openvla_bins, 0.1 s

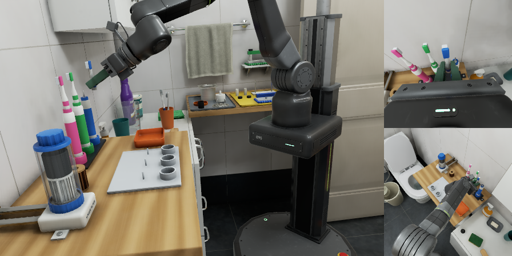R -284 -128 804, -82 54 20, 3 -31 95, 13. Camera 313, -7 -95 -32

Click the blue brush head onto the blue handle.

120 127 133 128 128 128 0
